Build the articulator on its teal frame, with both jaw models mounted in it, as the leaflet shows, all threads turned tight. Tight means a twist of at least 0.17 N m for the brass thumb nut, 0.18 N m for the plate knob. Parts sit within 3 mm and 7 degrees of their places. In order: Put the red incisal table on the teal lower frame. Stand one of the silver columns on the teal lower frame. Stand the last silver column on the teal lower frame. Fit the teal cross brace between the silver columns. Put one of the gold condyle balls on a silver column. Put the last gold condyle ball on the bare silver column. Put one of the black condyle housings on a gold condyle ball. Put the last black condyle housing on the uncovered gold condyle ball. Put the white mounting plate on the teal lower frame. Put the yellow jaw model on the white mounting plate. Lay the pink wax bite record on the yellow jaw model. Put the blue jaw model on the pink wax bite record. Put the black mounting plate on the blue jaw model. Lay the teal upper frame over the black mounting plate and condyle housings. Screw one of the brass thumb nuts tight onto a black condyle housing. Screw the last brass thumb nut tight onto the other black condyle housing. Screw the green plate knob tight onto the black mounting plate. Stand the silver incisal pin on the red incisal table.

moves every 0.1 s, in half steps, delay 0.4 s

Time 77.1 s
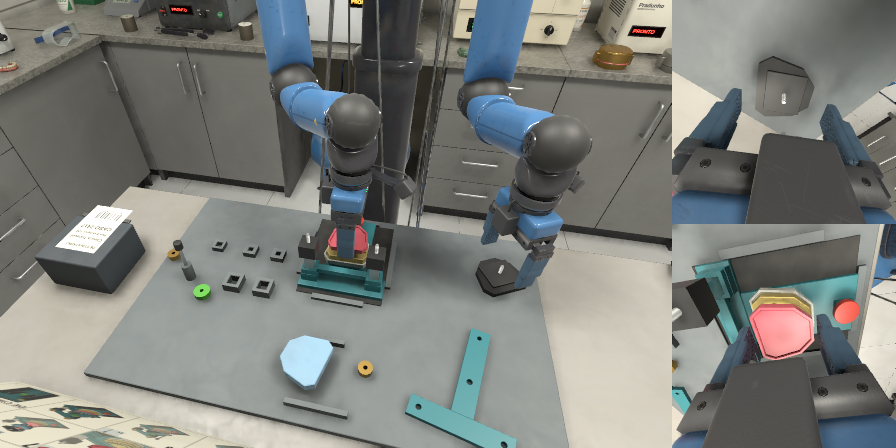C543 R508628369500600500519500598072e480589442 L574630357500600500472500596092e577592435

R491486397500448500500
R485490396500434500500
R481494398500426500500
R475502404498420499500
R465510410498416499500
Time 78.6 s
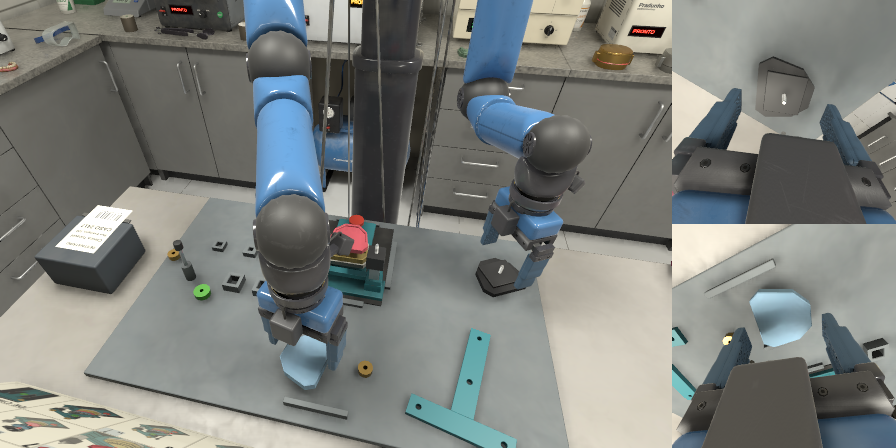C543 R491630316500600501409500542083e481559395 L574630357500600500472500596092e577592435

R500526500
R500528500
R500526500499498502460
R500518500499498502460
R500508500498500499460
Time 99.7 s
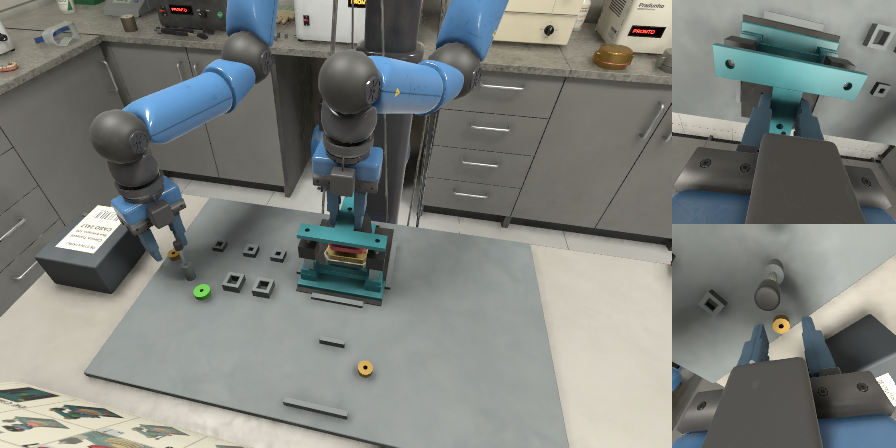C543 R425633368500600500433500426040e458574441 L506611364500600501402500521029e555573423

hold
hold
hold
L500502500497500501500
L500508500
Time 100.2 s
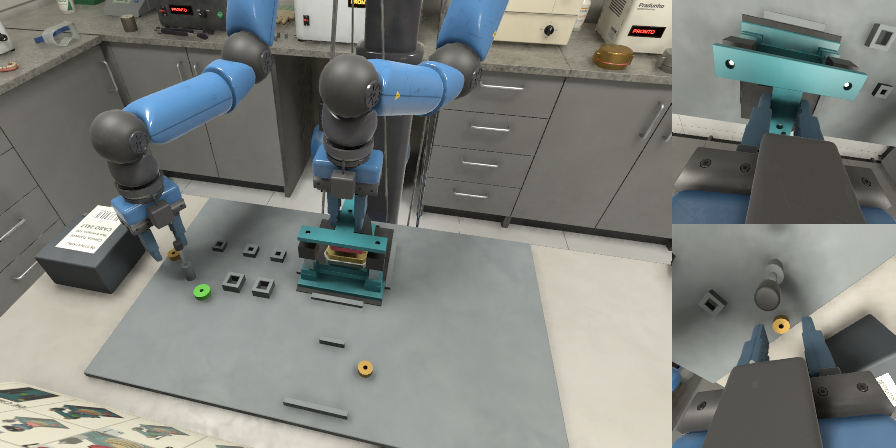C543 R425633368500600500433500426040e458574441 L506613364500600501402500521029e555574423

L499512502
L501514503
L502512501
L500506500
hold
hold
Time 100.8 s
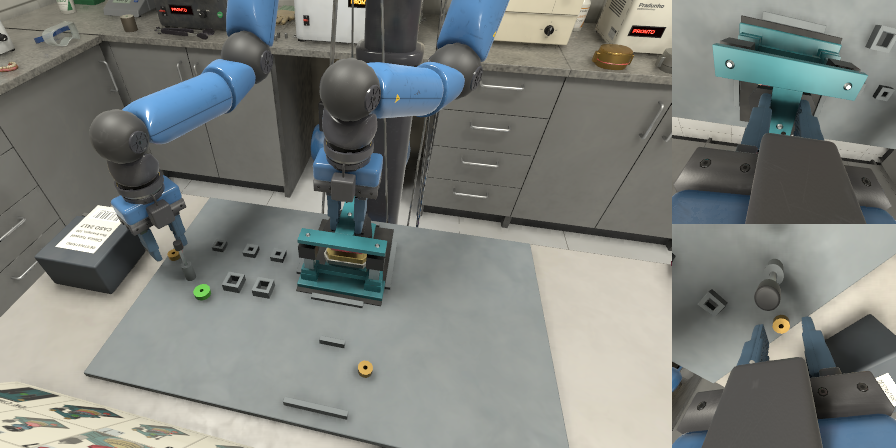C543 R425633368500600500433500426040e458574441 L506615364500600500402500521029e556574424

hold
R502512505 L500502500500500500513
R502524508
R502526505
R501522503500500500471
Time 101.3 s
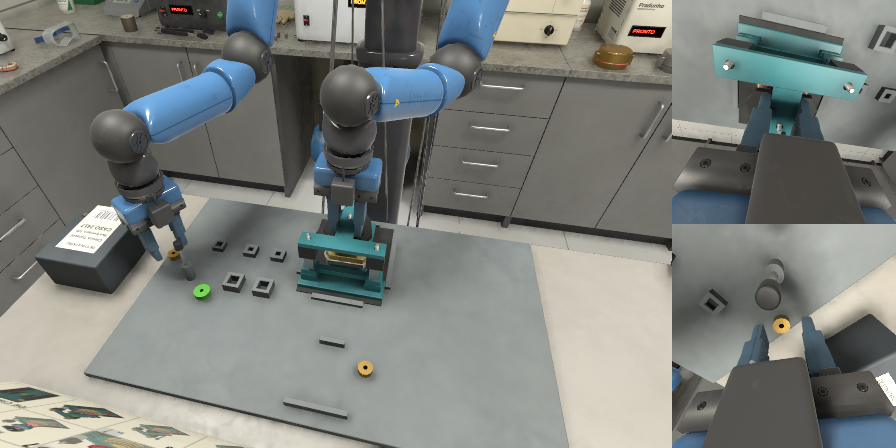C543 R425633368500600500433500426040e458574441 L506616364500600500402500521029e556574424

R502516501
R500508500
R500502500
hold
hold
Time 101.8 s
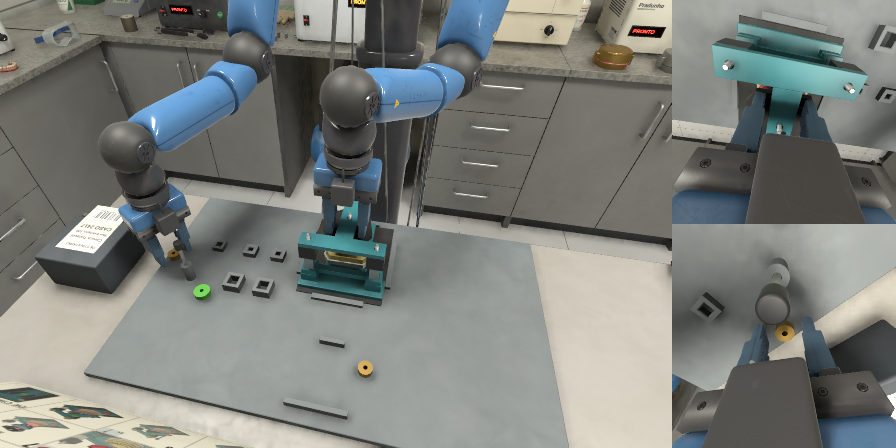C543 R425639370500600500433501426040e458574442 L506617364500600500402500521042e556574424

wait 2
R509486500500490500500 L503482490
R523470504500476500500 L509466475500496500497
R549458506500448500500 L518456442500476500500
R573450508500422500500 L528454408500454500500
R586446506500410500500 L532454392500440500500
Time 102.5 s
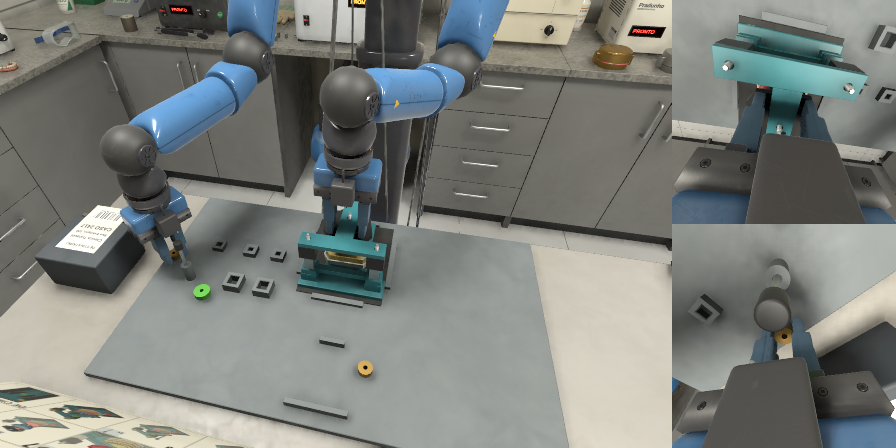C543 R425639370500600500433500426021e458574442 L506617364500600500402500521042e556574424

R589448504500410500500 L533454390500434500500
R593450501503410499500 L534454393500434500500
R594452495503410499500 L533454395500434500500
R595456489501412498500 L531456398500434500500
R596460482501412498500 L528460408500440500500
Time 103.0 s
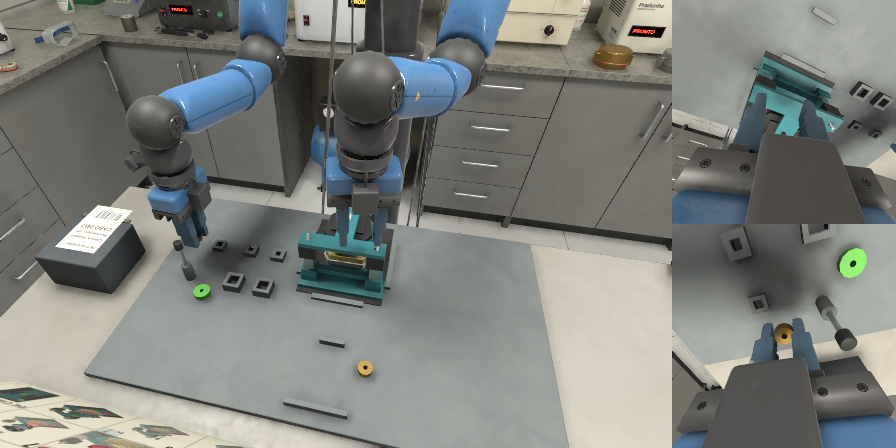C543 R440628371500600500482500402021e465577447 L512605345500600500400500491039e553567411

R598466476501410498500 L522472432498458499500
R597470469498412499500 L514482458497476501500
R591478463498416499500 L506492481
R580486462501422498500
R557494472501444498500
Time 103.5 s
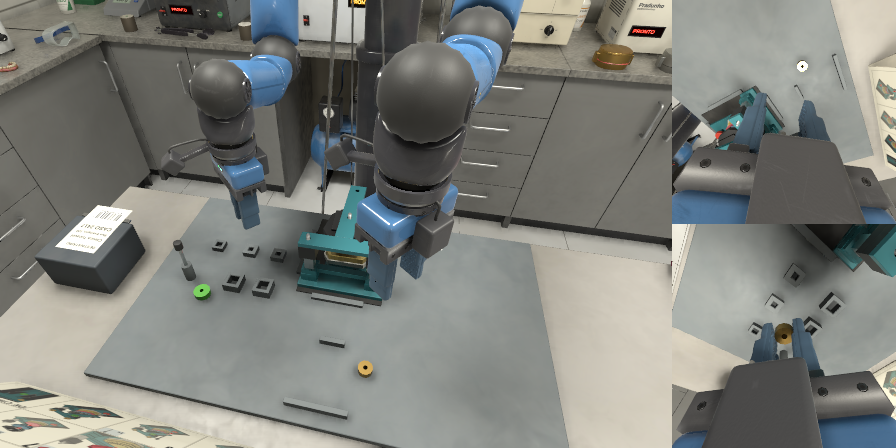C543 R466615369499600501563501422021e472577446 L520594317500600501425501434039e552549388

R533498482498468499500
R512500491498486499500
hold
R499500502500500500500
hold
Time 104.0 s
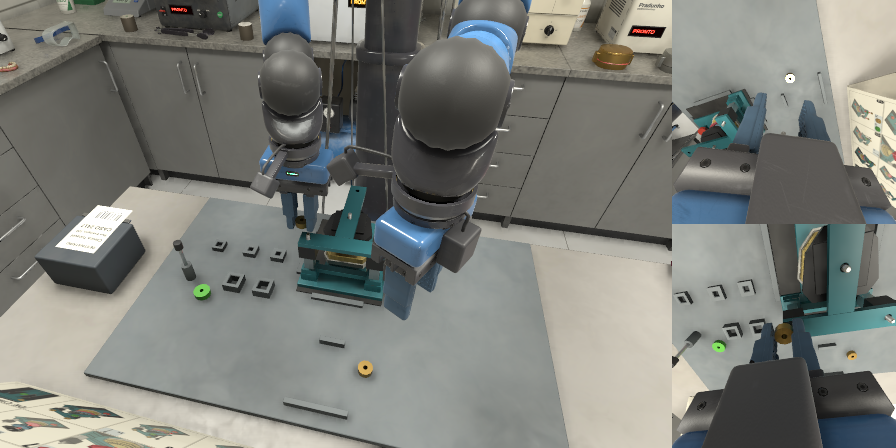C543 R489610360499600501599501484021e479573436 L523591311500600500432500426039e552544384

R500498500
hold
R499500497
R498500492
R499500490
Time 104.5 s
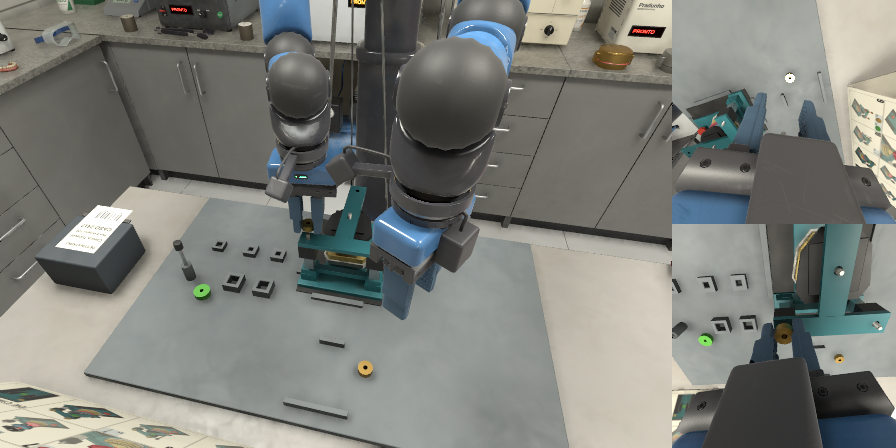C543 R491610359500600500600500491021e480572435 L522591311500600500432500426039e552544384

R499502493
hold
R500504500
R502508501
R502510501
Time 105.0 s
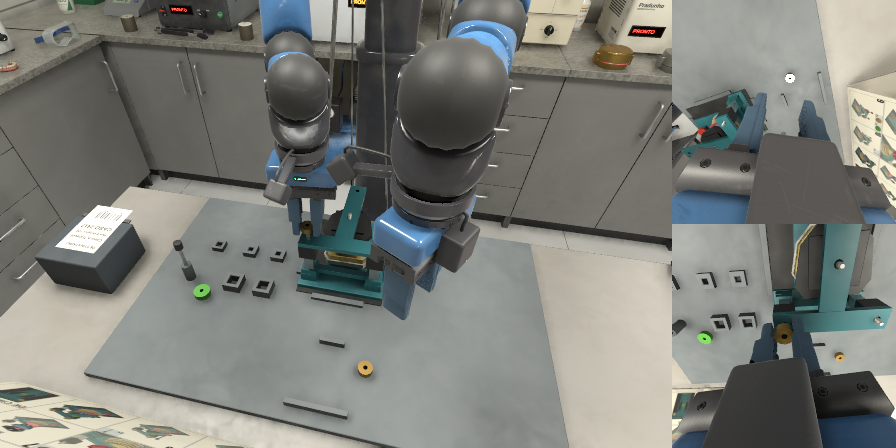C543 R491610357500600500600500491021e480572434 L522591311500600500432500426039e552544384

R500508500
hold
hold
R500502500500550500500
R500502500501598498500
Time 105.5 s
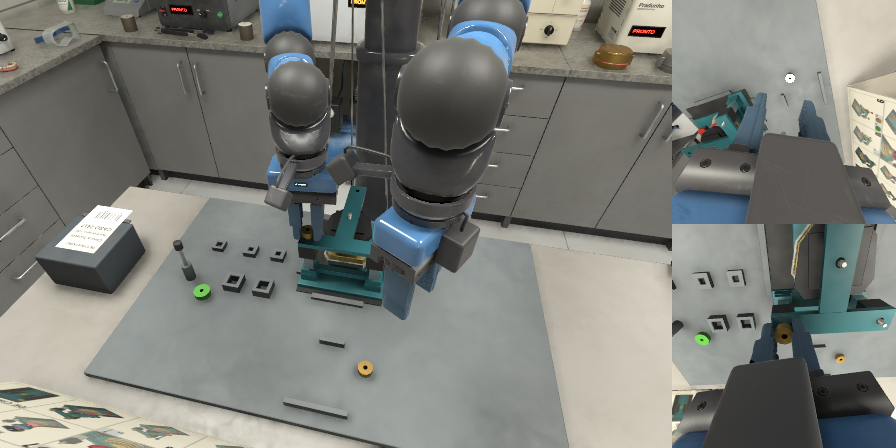C543 R491612357500600500600500491021e480572434 L522591311500600500432500426039e552544384

R500502500500616500500
R500502500500618500500
R500502500500618500500
R500502500500618500500
R500502500500618500500
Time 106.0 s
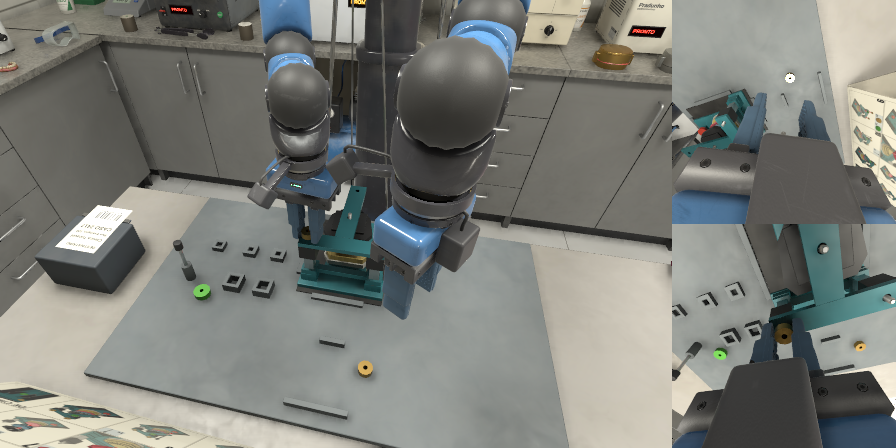C543 R491613357500600500590500456021e480571434 L522591311500600500432500426039e552544384

R500502500500620500500
R500502500500620500500
R500502500500618500500
R500502500500618500500
R500502500500618500500
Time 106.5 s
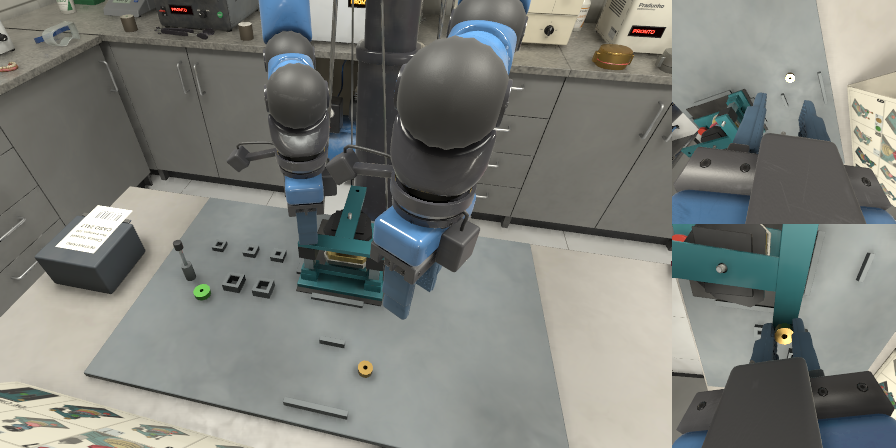C543 R491613357500600500500500400021e480572434 L522591311500600500432500426039e552544384

R500502500500618500500
R502502501500618500500
R502502501500618500500
R502502501500618500500
R500502500500618500500
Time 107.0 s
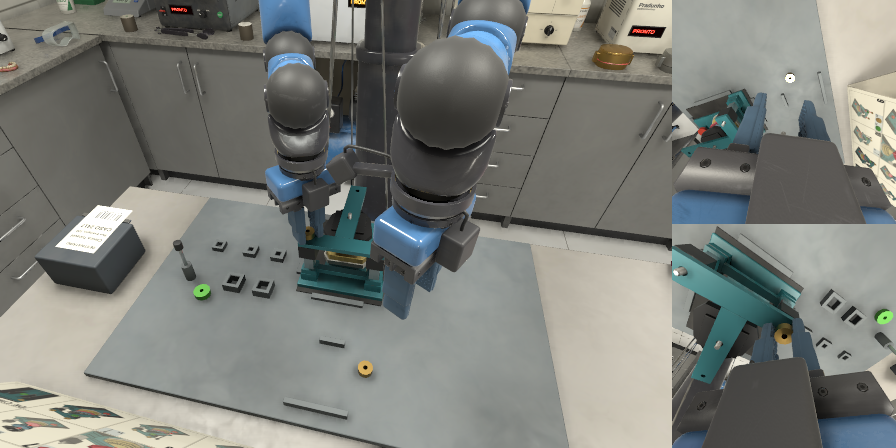C543 R491613357500600500410500457021e480572434 L522591311500600500432500426039e552544384

R500502500500618500500
R502502501500620500500
R502502501501620498500
R500502500501618498500
R500502500500618500500
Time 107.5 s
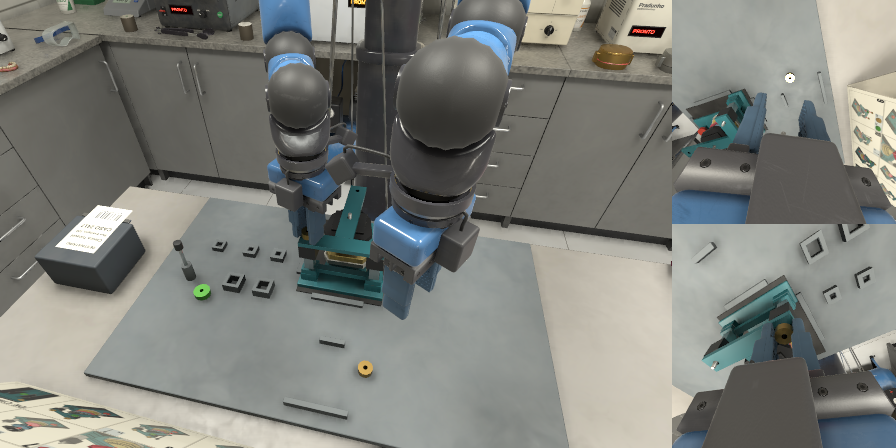C543 R491613357500600500422500562021e480572434 L522591311500600500432500427039e552544384

R500502500500618500500
R500502500500618500500
R500502500500620500500
R500502500500610500510
R502502501500568500507
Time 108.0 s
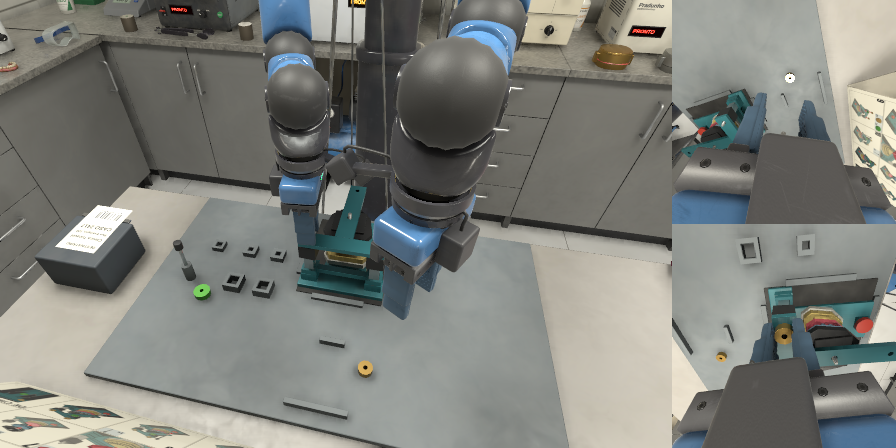C543 R491613357500600500522500597021e480572434 L522591311500600500432500426039e552544384

R502502501500524500500
hold
R500498500500492500500
R499496502500450500500
R499496502500406500500
